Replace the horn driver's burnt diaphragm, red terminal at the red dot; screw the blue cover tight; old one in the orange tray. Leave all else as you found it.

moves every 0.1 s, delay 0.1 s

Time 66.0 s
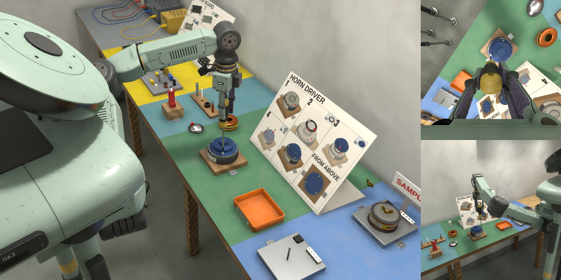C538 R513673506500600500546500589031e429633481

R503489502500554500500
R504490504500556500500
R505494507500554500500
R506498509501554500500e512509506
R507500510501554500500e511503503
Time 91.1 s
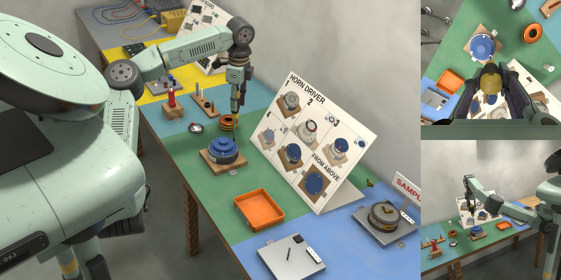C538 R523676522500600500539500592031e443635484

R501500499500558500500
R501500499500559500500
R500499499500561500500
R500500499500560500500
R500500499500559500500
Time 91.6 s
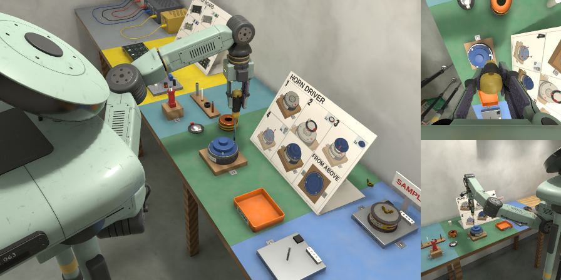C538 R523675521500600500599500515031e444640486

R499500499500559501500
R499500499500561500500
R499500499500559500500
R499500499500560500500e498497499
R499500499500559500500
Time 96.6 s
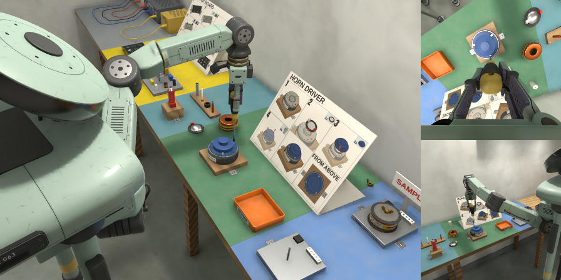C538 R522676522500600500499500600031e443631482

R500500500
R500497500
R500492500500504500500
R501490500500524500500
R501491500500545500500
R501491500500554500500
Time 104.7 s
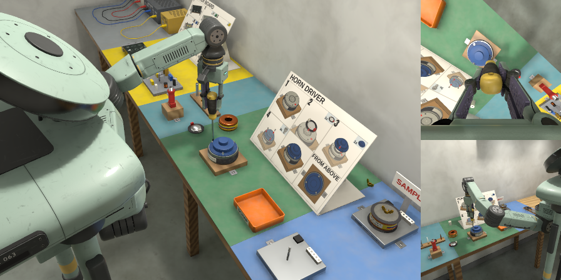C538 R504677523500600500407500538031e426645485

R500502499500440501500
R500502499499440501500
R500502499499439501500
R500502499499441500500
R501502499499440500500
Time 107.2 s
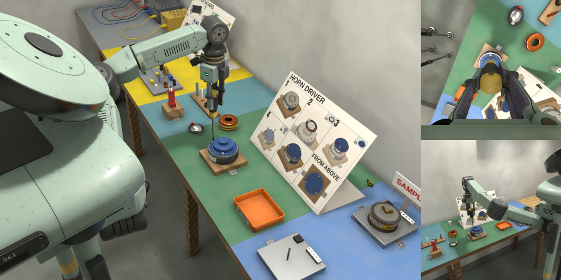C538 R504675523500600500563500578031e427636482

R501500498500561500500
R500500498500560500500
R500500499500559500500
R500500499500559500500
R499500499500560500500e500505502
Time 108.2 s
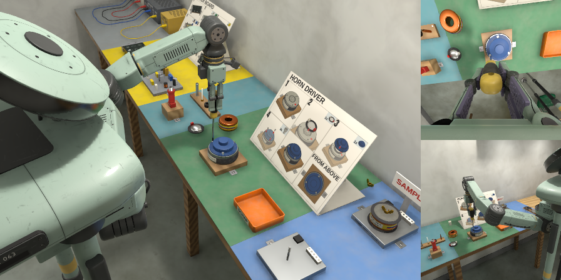C538 R504675522500600500522500403031e427644485

R498499500500559500500
R499499500500560500500e499498499
R500501501500559500500
R499500501500560500500e499502500
R500500501500559500500e499497498
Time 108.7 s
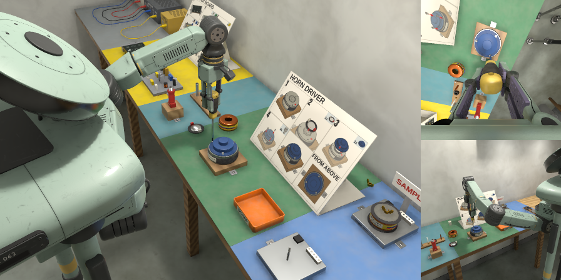C538 R503675522500600500421500438031e427644485

R500499502500560500500
R500499501500559500500e501498500
R500500501500556500500e500497499
R500500500500534500500
R501500500500514500500
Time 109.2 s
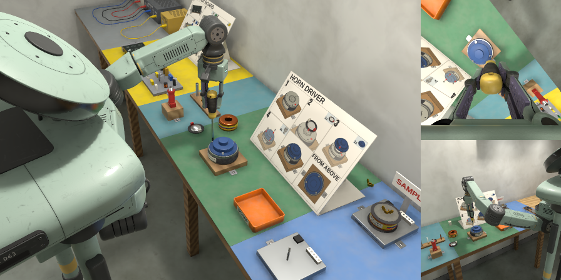C538 R503675523500600500409500541031e427643485

hold
hold
R499502500
R499505500500496500500
R500505500500475500500
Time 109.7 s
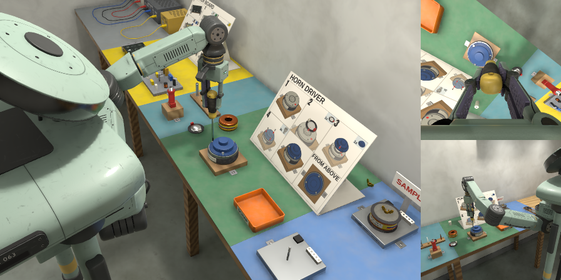C538 R504676523500600500414500552031e427644485

R499503499500453500500
R500502499500442500500
R500502499500441501500e499484493
R500502499499441501500
R500502499500440500500
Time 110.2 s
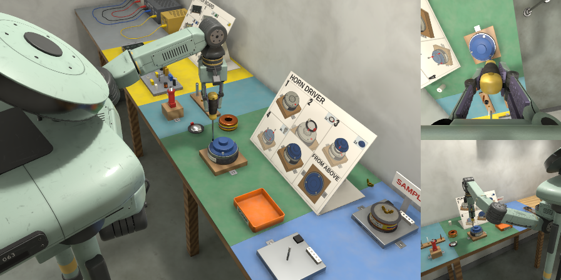C538 R504677522500600500403500474031e425639483

R500502499500439500500e500493496
R501502499499440501500
R501502499499441501500e502501501
R501502499499441500500e501503502
R501502500499440500500e502501501
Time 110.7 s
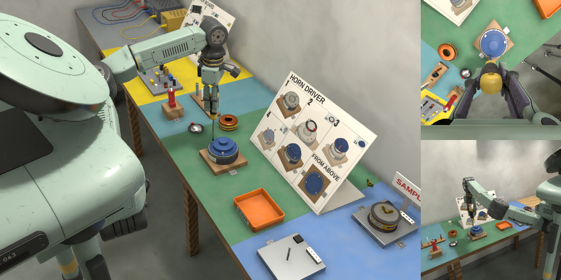C538 R504677522500600501481501402031e425635481

R501502500499440500500e502500501
R501502500499440500500e502501502
R501502500499440500500e502502502
R501502500499439500500e502503502
R501502500499440500500e502503502
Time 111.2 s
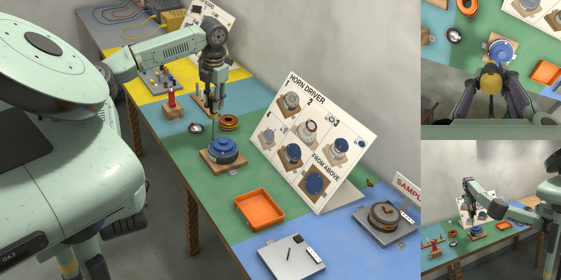C538 R504677522500600501580500440031e426635481

R501502501499441500500
R501502501499440500500e502501501
R500502501499441500500
R500502501499441500500e500503501
R499502501500440500500e499502501
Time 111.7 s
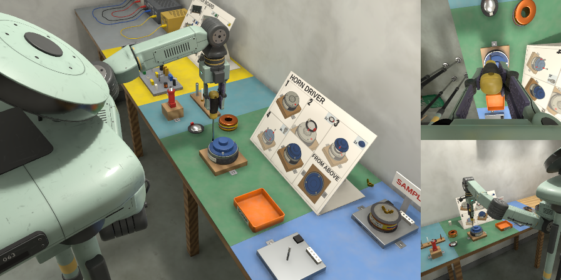C538 R504677522500600500589500546031e427634480

R500501500500445500500e499505502
R500498500500465500500
R500495500499492500500e501503502
R500495500500523500500e501508505
R501498500500547500500
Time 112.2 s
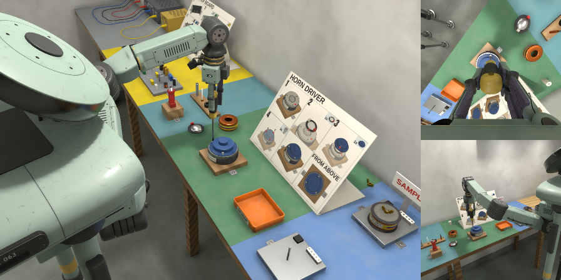C538 R504676523500600500534500594031e427635481

R501500499500558500500e501508504
R501500499500559500500
R500499499500560500500
R500500499500559500500
R500500499500560500500
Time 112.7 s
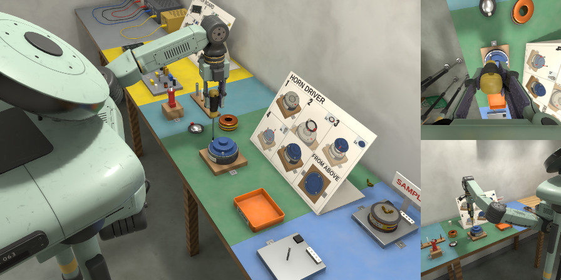C538 R504675522500600500598500522031e427641484

R500500498500561500500e499502500
R499500499500559500500
R498499499500559500500e499504501
R499500500500560500500e499498499
R499500500500561500500
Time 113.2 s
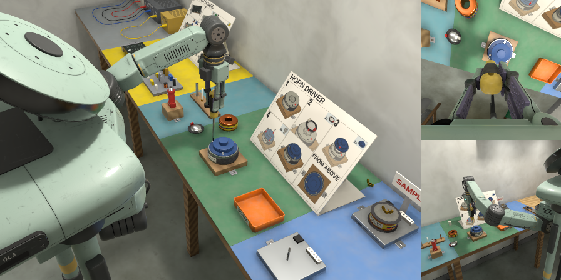C538 R504675522500600500563500422031e427644485

R499499500500560500500e499499499
R499500500500561500500e498496498
R498500500500560500500
R499500500500560500500e498499499
R500500501500560500500e500498499
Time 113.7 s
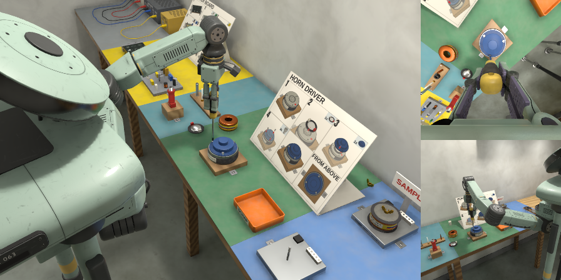C538 R504675522500600500456500410031e427644485

R500499501500559500500e500501500
R500499501500559500500e500498499
R500500502500559500500
R500500501500559500500e501502501
R500501501500555500500e500497499
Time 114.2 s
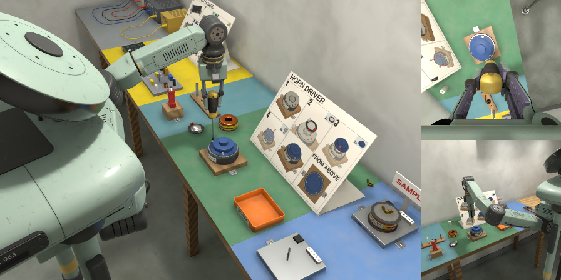C538 R503675522500600500400500501031e427644485

R500502501500535500500
R500504500500509500500
R500505499500477500500
R499503499500453500500
R499502499500443501500
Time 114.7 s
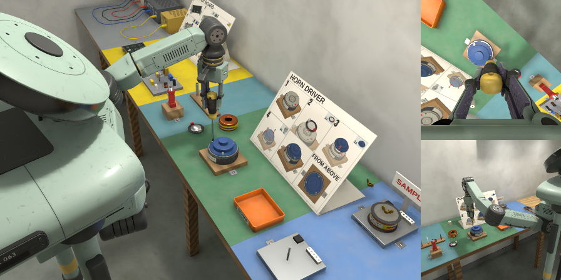C538 R503677523500600500407500538031e426643485

R500502499500441501500
R500502499499439501500
R500502499499441500500
R500502499499440500500
R501502499499440501500e501498499
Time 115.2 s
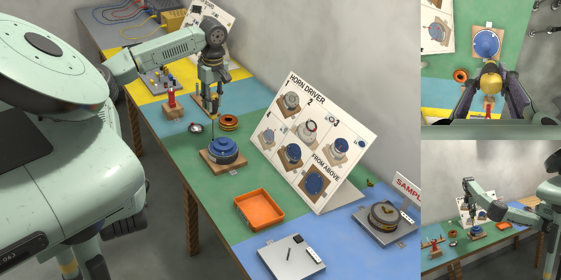C538 R504677522500600500424501435031e425636481

R501502499499441501500
R501502499499440501500e502501501
R501502499499440500500e501502501
R501502500499440500500e501504502
R501502500499440500500e502502502
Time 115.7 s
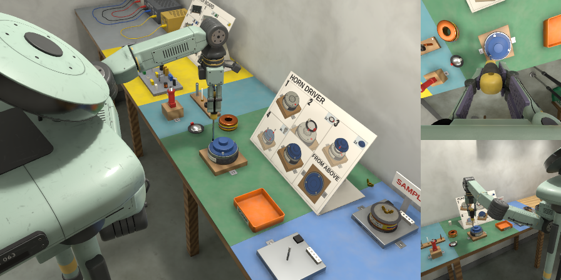C538 R504677522500600501526501403031e426634480

R501502500499440500500e502499500
R501502500499440500500e501501501
R501502501499439500500e501502501
R501502501499440500500e501503502
R500502501499440500500e500502501
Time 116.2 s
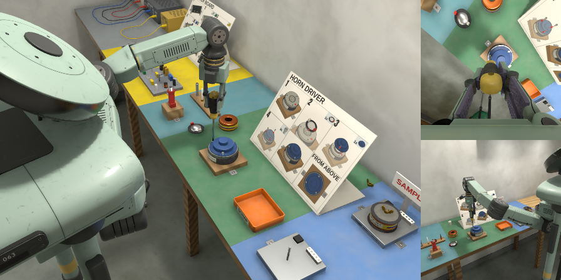C538 R504676522500600501598500482031e426634481

R500502501499440500500e500504502
R500502501500440500500
R499502501500441500500e500502501
R499502501500445500500
R499502501499465500500
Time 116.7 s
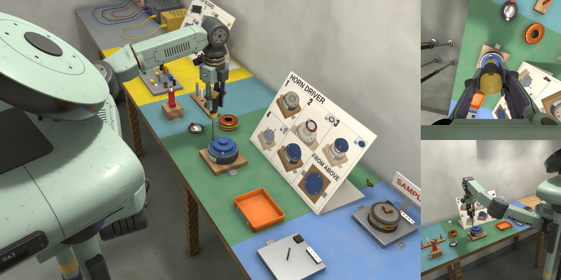C538 R504676523500600501560500580031e427634481

R500502500500487500500
hold
hold
R500498501
R500495500499505500500
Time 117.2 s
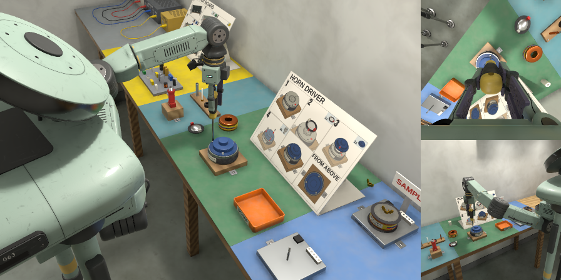C538 R504676523500600501531500595031e427633480

R500495500500525500500
R501498499500547500500e500514507
R501500499500558500500
R501500499500560500500
R500499499500560500500
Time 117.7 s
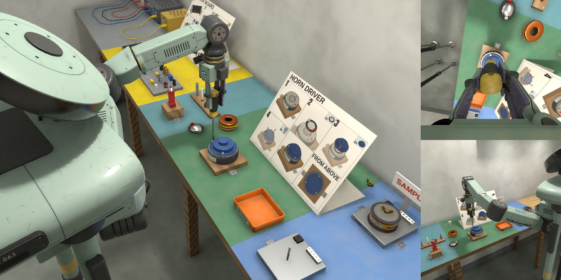C538 R504675523500600500579500562031e427638482

R500499499500560500500
R500500499500559500500
R500500499500559500500e500503501
R499500499500560500500
R499500499500560500500e499502500
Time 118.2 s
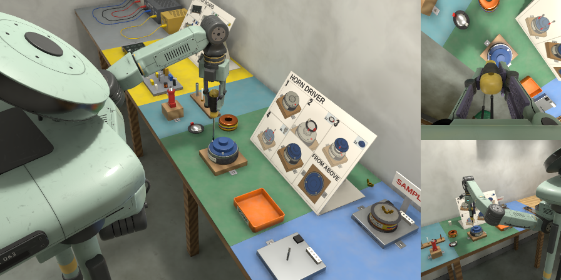C538 R505675522500600500590500456031e427643485

R499500499500560500500e498497498
R498500500500559500500
R499499500500560500500e500502501
R499500500500560500500e499498499
R499500500500559500500
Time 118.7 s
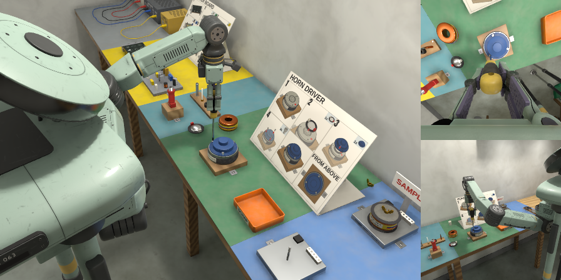C538 R504675522500600500499500400031e427644485

R499500501500559500500e499498499
R499500502500560500500
R499499501500561500500e500500500
R500500501500560500500e500496498
R500500501500559500500
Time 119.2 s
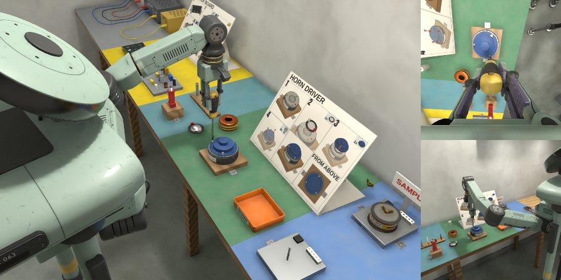C538 R503675522500600500410500457031e427644485

R500499501500560500500e501502501
R501500501500557500500e500497499
R500503501500536500500
R500505500500509500500
R500505499500477500500
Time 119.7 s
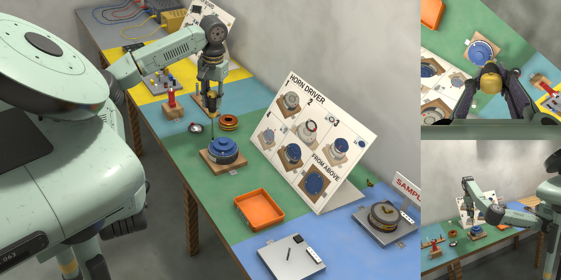C538 R503675523500600500413500550031e427643485

R499503499500453500500
R499502499500442500500
R500502499500441501500
R500502499499441501500
R500502499499439500500
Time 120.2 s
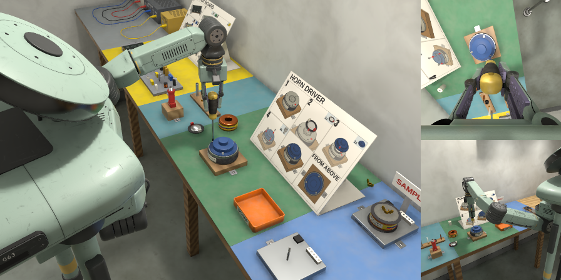C538 R503676522500600500403501475031e425639483

R500502499500440500500
R501502499499441501500e502496498
R501502499499441501500e502501501
R501502499499440501500e502503502
R501502500499441500500e502501501
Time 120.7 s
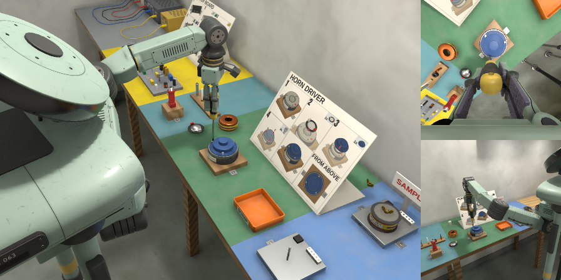C538 R504676522500600501482501402031e425635480

R501502500499440500500e502502502
R501502500499440500500e502502502
R501502500499441500500e502499500
R501502500499440500500e502501501
R501502501499442500500e502501501
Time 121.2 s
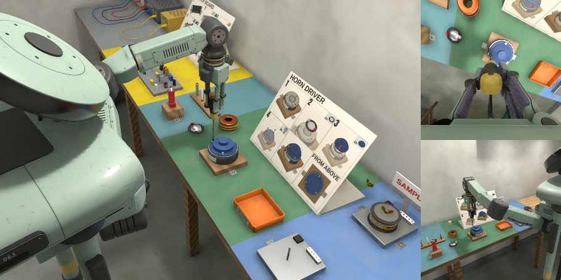C538 R504676522500600501581500442031e426634480

R501502501499441500500e502503502
R500502501499439500500
R500502501499439500500e500499500
R500502501500439500500e499506503
R500502501500440500500
